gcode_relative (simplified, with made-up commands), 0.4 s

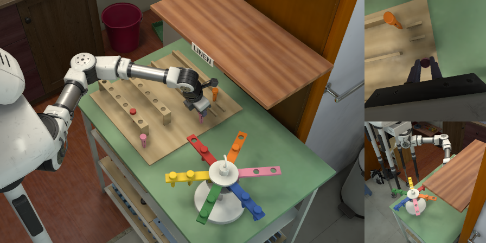R 838 -25 90, 32 1 -95, 0 -100 0, 23. Camera 84 -879 1411, 39 50 -77, 80 -60 1

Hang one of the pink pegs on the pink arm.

G91 G1 X-24.5 Y-53.1 Z72.6 A0.0 B-3.5 C0.6 S0.0
